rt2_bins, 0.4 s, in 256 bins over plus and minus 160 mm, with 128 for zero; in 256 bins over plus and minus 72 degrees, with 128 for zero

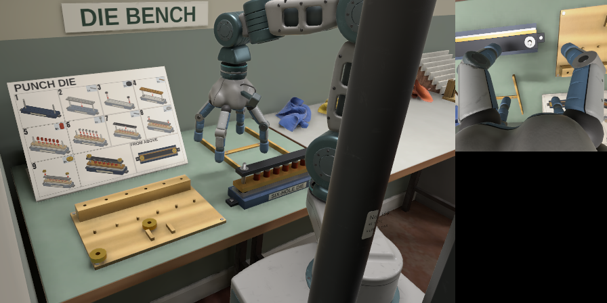R 457 60 131, 0 0 -100, 66 75 0, 146, tips 0 -82 158, 83 0 158, 0 83 158, -83 0 158. Base. Camera -296 411 514, 81 -37 -44, -40 -92 4

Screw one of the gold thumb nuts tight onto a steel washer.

0 102 184 133 128 128 117 73 128 141 128 115 128 128 128 116 128 140 128 128 128 128 128
